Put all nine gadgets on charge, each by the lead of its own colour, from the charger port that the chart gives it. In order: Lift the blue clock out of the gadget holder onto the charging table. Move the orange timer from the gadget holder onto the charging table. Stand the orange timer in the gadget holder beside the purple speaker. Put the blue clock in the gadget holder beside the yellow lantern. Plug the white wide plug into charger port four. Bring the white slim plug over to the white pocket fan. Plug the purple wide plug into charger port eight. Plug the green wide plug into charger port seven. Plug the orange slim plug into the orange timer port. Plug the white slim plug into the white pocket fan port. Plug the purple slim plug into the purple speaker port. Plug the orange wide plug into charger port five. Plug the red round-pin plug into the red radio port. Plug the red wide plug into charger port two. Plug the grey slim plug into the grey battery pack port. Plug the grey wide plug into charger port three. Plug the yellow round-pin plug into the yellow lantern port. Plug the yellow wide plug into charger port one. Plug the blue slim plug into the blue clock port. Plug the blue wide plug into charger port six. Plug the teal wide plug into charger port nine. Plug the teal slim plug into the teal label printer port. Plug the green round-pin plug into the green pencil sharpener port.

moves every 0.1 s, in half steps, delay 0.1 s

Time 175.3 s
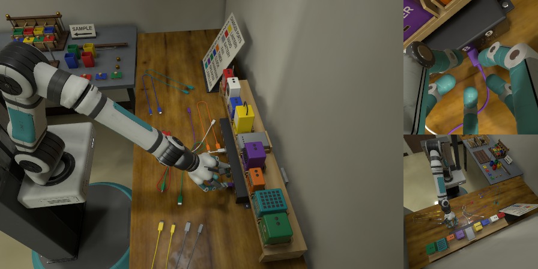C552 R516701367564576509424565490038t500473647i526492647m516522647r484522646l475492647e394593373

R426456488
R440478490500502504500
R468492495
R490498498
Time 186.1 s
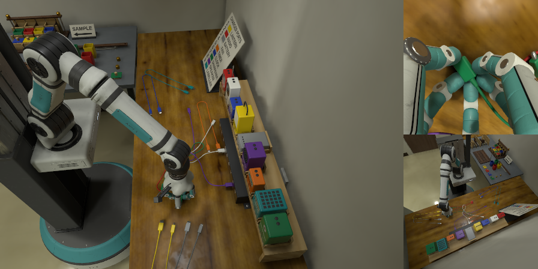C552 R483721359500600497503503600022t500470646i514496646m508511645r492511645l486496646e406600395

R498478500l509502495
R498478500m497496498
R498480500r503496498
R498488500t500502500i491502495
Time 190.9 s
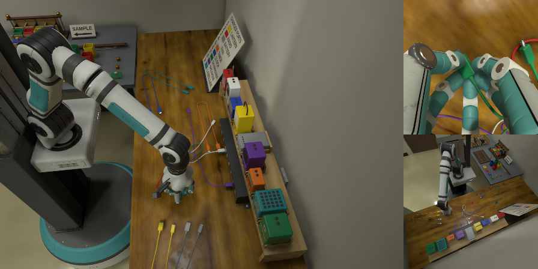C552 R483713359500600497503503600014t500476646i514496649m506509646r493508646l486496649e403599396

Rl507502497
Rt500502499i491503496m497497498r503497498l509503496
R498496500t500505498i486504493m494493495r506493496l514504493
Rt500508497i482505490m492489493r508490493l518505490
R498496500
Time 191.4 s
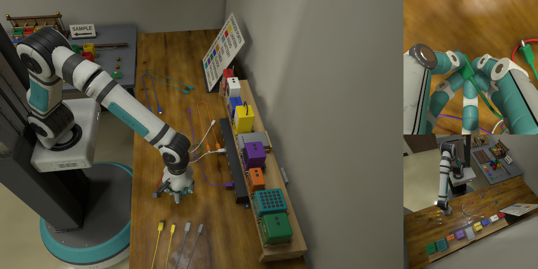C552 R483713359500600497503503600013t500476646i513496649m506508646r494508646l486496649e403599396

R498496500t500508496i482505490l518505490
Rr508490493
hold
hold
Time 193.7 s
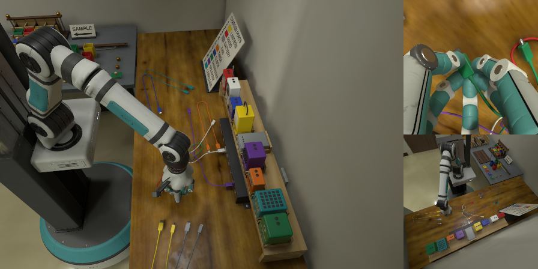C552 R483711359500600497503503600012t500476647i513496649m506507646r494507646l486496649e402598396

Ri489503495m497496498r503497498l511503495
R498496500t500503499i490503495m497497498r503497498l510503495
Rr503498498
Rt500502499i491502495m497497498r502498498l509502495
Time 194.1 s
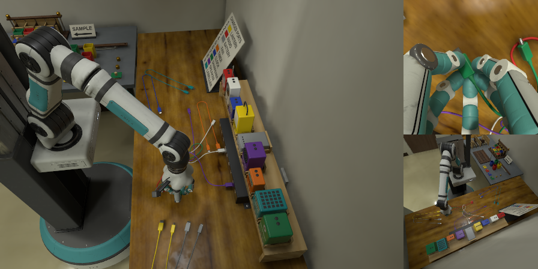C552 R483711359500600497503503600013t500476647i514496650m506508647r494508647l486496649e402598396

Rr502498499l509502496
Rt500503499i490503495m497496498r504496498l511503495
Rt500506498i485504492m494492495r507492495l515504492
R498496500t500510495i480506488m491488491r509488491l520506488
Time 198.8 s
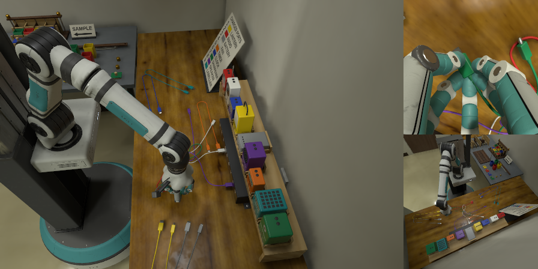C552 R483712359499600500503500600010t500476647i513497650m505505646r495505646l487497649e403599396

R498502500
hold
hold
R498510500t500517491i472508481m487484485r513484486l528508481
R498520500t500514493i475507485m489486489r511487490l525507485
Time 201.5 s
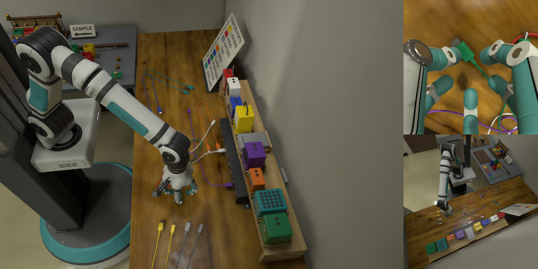C552 R483709361500600500503500600045t500469647i529491647m518525647r482524646l471491646e401597397

R498488500
hold
hold
R498520498500494496500t500502500i498500500m499498500r501499500l501500500
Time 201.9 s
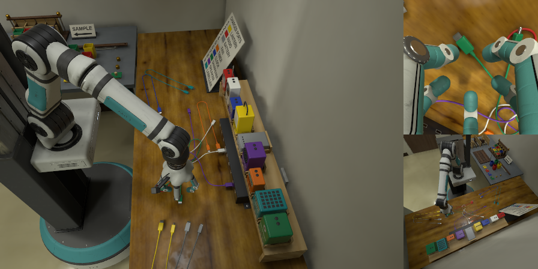C552 R483707361500600500503500600052t500466647i532490647m520527647r480528646l468490646e400597397

R498542498500490494500t500503499i497501499m498497499r502498499l503501499
R496546498t500511496i486505494m491488494r509488495l514504495
R498538498500498498500t500501500i499501500m499499500r501498500l502500500
R498528498t500504499i494502498m496494498r504495498l506502498
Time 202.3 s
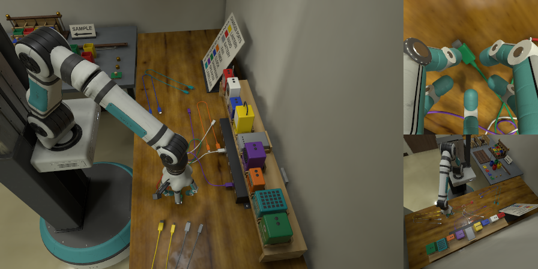C552 R483716360502600500498500600036t500473645i524493644m515520644r485521644l476492644e403599396

R498520500t500496502i506498503m503505503r497504503l495498503
R498514500l496499502
R498510500
R498508500i502499501
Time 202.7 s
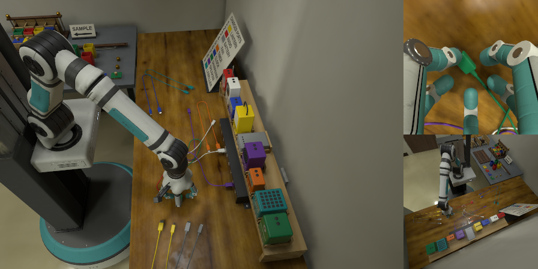C552 R483720360502600500498500600044t500470646i529491646m517524646r483524647l471491646e405600395

R498508500m501501500
R498508502t500499500
R498510502
hold
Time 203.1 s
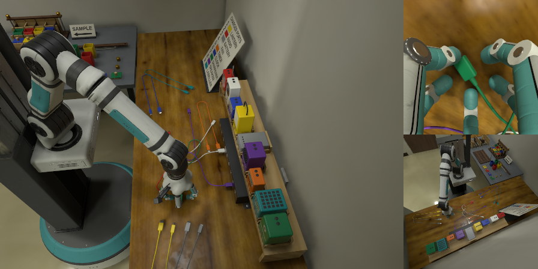C552 R483721360503600499498501600045t500469646i530490647m518525646r482525647l471491646e405600395

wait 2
Rt500501501i498501500m499499500r501498500l502501500
R498506502500500500500t500504501i495501500m497496500r503495500l504501500
Rl505501500
Rt500505500i495501500m497496500r504495500l505501500
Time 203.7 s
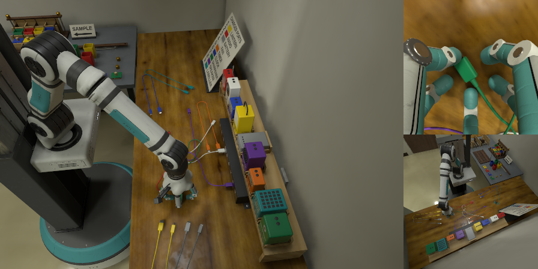C552 R483721360502600499498501600041t500471647i527491647m517523646r484522647l473491647e405600395

Rt500506500i495502500m497496500r504495500l505502500
Rt500501500i495502500m497496500r504495500l505502500
R498506504500500502500i495502500m497496500r504495499l505502500
Ri495502500m497496500r504495499l505502500
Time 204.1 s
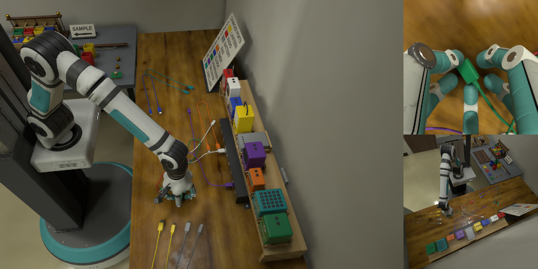C552 R483721360503600498498502600031t500473647i521493647m513518647r488517647l479493647e405600395

R498506502500500502500i495502500m497496500r503495500l505502500
R498506502500500504500i495502500m497496500r503496500l505502500
Ri495502500m497496500r500499500l505502500
Rt500502499i499500499m499499499r501498499l501500499
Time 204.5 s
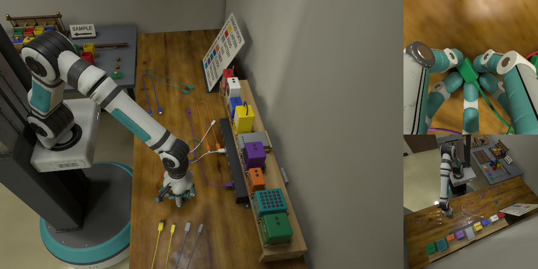C552 R483721360501600497498503600024t500472647i516495647m510513647r491512647l485495647e406600395

Rt500503499i498500498m499499499r502497498l502500498
Rm500499499
hold
hold
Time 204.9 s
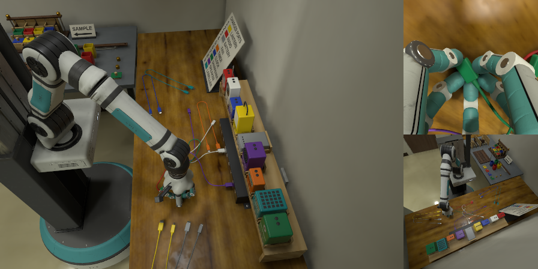C552 R483721360501600497498503600023t500472647i515495646m509513646r491512646l485495646e406600395

hold
hold
R496498502t500506498i495502497m497496497r504494497l505501498
R496490502t500508497i492503496m495493495r505492495l507502496
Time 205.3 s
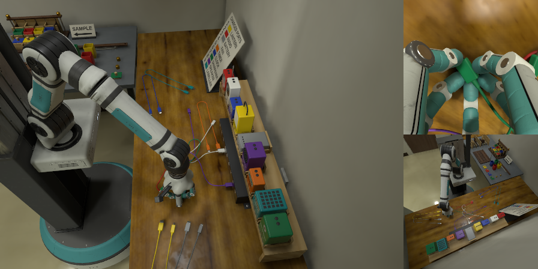C552 R483721360500600497498503600022t500473647i515495646m509513645r492512646l486496646e406600395

R498482500r505492495
R500476500m497495497r505492495
R498476500i492502496m497495497l507502496
R498480500
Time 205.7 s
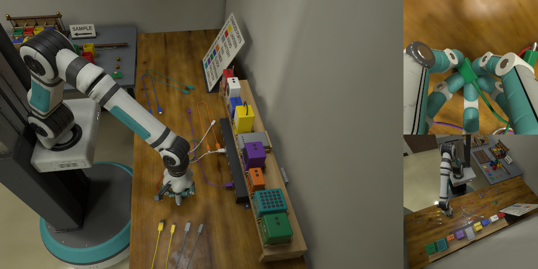C552 R483717360500600498498502600021t500473647i514496646m508512645r492512646l486496645e404599396

R500488500
hold
hold
hold
hold
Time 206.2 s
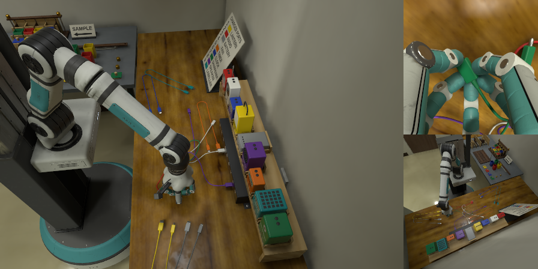C552 R483715360500600498498502600021t500473647i514496646m508512645r492512646l486496645e404599396

hold
hold
R496500500
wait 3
R498496500t500505498i495501497m498496498r504494497l505502497
Rt500504498i496501498m499498499r503495497l504501498
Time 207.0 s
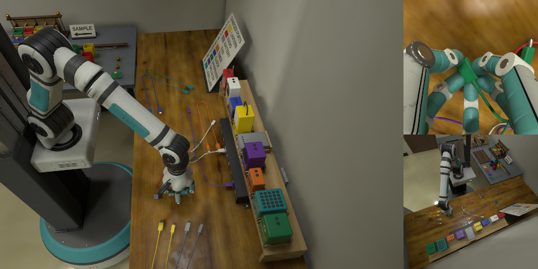C552 R483715360500600498498502600021t500473647i515496646m508512645r492512646l486496645e404599396

R498496500t500504499i497501499m500499500r502496498l503501499
Rt500503499i498500499r501497498l502500499
Rm500499500r501497499l501500499
Ri498500499
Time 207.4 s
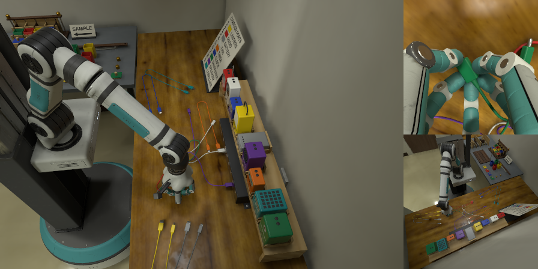C552 R483715360500600498498502600022t500473647i515495646m509513646r492512646l486496646e403599396

Rt500502499r501497499l501500500
Ri499500500m500499500
Rt500504499i497501499m499498499r502496498l503501499
R498496500t500507497i492502496m496494496r505492495l508502496
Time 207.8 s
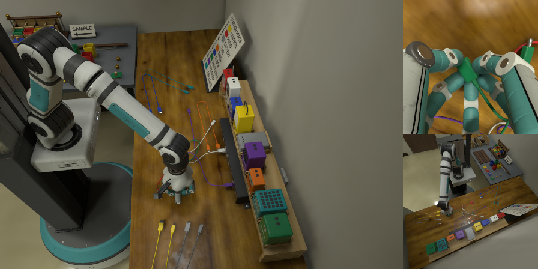C552 R483715360500600498498502600022t500473647i515495646m509513646r492512647l485496646e403599396

Rt500509497i490503495m495492495r506490494l510503495
R498496500i490503495r506490494
R498496500l509503495
Rt500509496r506491494
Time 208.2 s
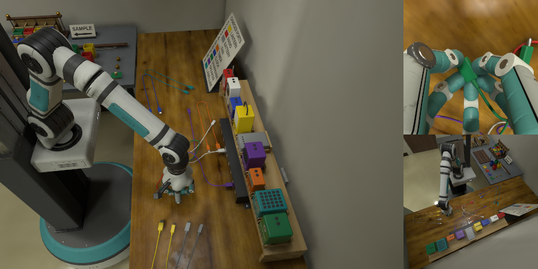C552 R483715360500600498498502600014t500478645i514496646m507509644r494509645l487496646e403599396

Ri489503495m496495497r505493496l510503495
hold
Ri489503494
hold
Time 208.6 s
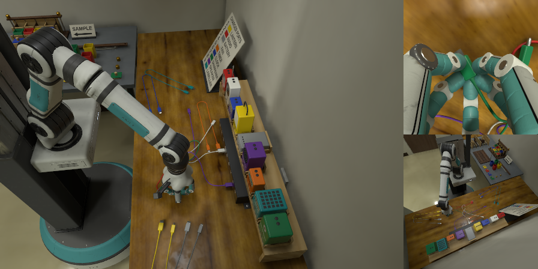C552 R483715360500600498498502600013t500478645i514496647m507509644r494509645l487496646e403599396

Rt500504499i490502495m497496498l509503495
R498496500t500503499i493502496m498498499r503496497l507502496
Rt500502500i494501497m499499500r502497498l505502497
R500496500t500501500i495501498r502497499l504502498
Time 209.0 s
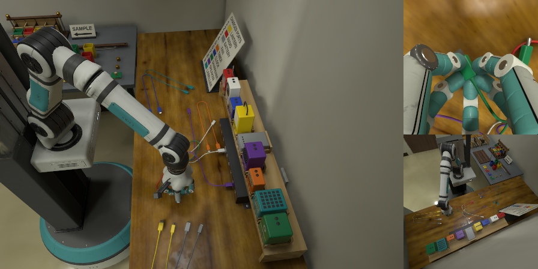C552 R483714360500600498498502600014t500478646i514496647m507509645r493509645l486495646e403599396

R500496500i496501498m500500501r502498499
R498496500i496501498r502498499l504501498
Ri496501498l504501499
Rr501498499
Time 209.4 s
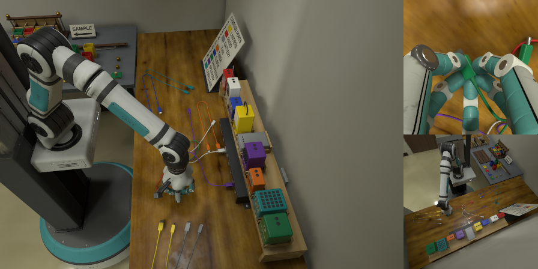C552 R483714360500600498498502600015t500478646i515496647m507510646r493509646l486495647e403598396

Rt500501500
Ri494501497m499499499r503497498l505502497
Rt500505498i490503495m496495497r506493496l510503495
R498496500t500507497i487504493m494492495r508490494l513504493
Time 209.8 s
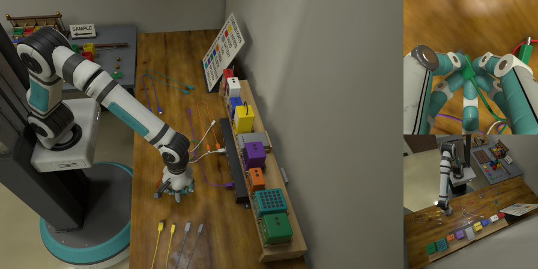C552 R483714360500600498498502600014t500478646i515496647m507510645r494509646l486496647e403598396

Ri486504493m494492495l513504493
R498496500t500508497
Rl513504493
Rt500508496r507490493
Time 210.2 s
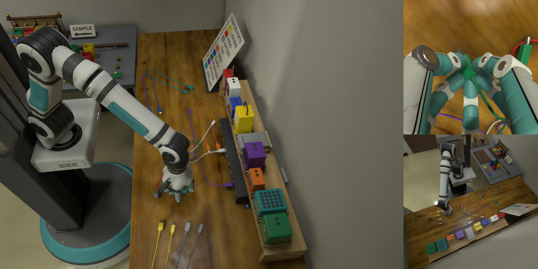C552 R483714360500600498498502600013t500478647i514496647m507509645r494508646l487496647e403598396

Ri486504492m494492495
hold
Ri487504493m494494495r506491494l512504493
R498496500t500506498i489503495m496496497r505493496l510503495
Rt500505498i491502496m497497498r504495497l508503496
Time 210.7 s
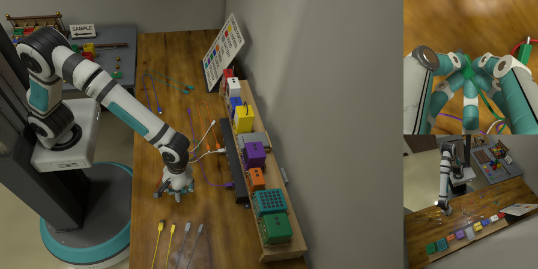C552 R483714360500600498498502600013t500478647i514496648m507509645r494508646l487496647e403598396

R498496500t500504499i492502497m498498499r503496498l507502497
R498496500t500503499i493502497m498498499l506502497
Rm498498499r502496498
Rm498498499l506502497
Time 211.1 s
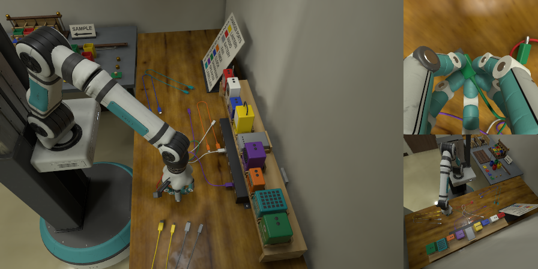C552 R483713360500600498498502600014t500478647i515496648m508509646r494509647l487496648e403598397

Ri494501497m498499499r502496498
Rr502497498l505502498
Rt500504498i492502496m497497498r503495497l507502496
Rt500507497i488503494m495493496r506491495l512504494
R498496500t500510495i484505491m492490493r509488492l516505491
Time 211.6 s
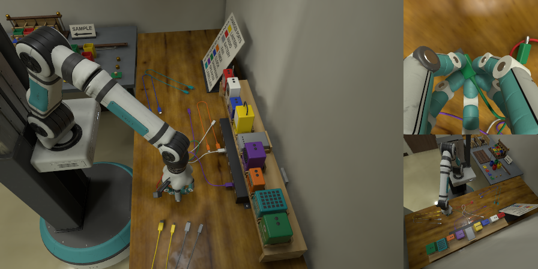C552 R483713360500600498498502600014t500478647i515496648m507509646r494509647l487496648e403598397

hold
R500494498i484505491
hold
R498498500
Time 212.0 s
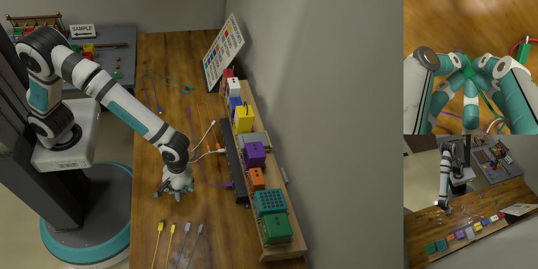C552 R483713360500600498498502600012t500478647i514496648m507508646r495508647l487496648e402598397

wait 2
Rt500509496i485504492m494492494r507490493l513504492
R498496500t500507497i488503494m495494496r505492495l511503494
Rt500506497i490503495m496496497r504494496l509503495
R498496500t500505498i491502496m497497498r503495497l508502496
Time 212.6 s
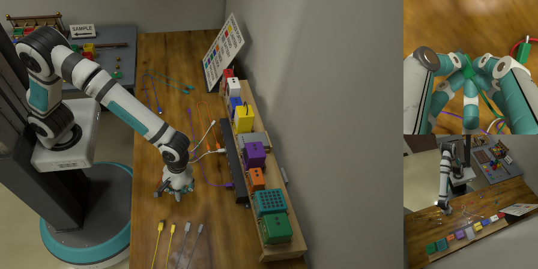C552 R483712360500600498498502600012t500478647i515496648m507508646r495508647l487496648e402598397

R498496500t500504498i492502496m497498498l507502496
Rm498498499r503496498l506502497
Ri493502497
Rt500503499m498499499r502496498l506502497
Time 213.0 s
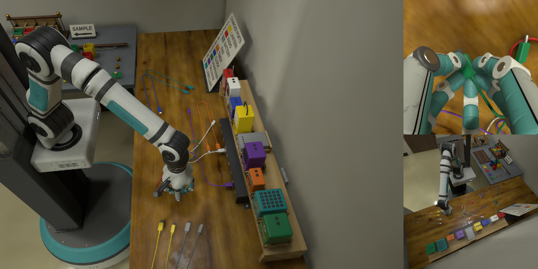C552 R483712360500600498498502600014t500478647i515496648m508509646r494509647l487496648e402598397

Rr502496498
Rt500504499i492502496m497497498r503495497l507502497
Rt500508497i487503493m494493495r506491494l512503494
R498496500t500510495i483505490m492490493r509487491l516505491
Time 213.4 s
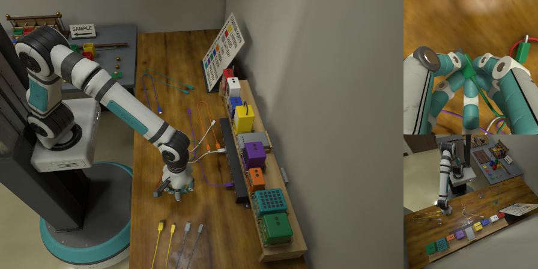C552 R483712360500600498498502600014t500478647i515496649m508509647r494509648l487496648e402598397

Rt500511495m492490493
R498496500m492490493l516505491
hold
Ri483505491
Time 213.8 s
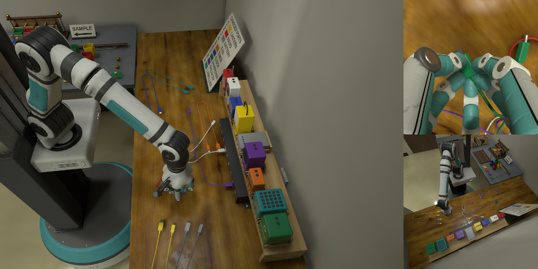C552 R483712360500600498498502600012t500478648i514496648m507508646r495508647l488496648e402598397

hold
hold
R498496500t500509496i486504493m494493496r506490494l513504493
Rt500507496i488503493m495495496r505492495l511503494
R498496500t500506497i489503495m496496497r504493496l509503495
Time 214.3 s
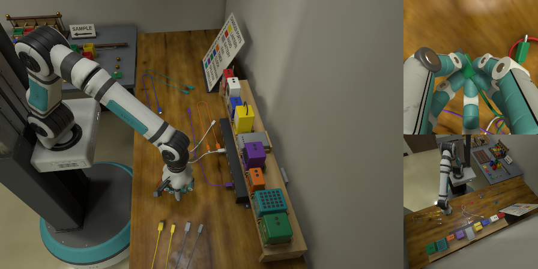C552 R483711360500600498498502600012t500478648i514496649m507508646r495508647l487496648e402598397

R498496500i490502496m497497498r504494497l508502496
Rt500505498i491502496r504495497
Ri492502496m497497499r503495497l507502497
Rt500504498m497498498r503495497
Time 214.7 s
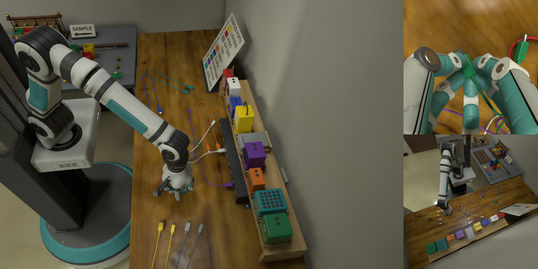C552 R483711360500600498498502600013t500478648i515496649m507509647r494509648l487496648e402598397

Rl507502497
Rt500505497i491502495m497496497r504494496l509502495
Rt500509496i486504492m494492495r507490493l513504493
R498496500t500512494i481505489m491489492r510486490l517505489
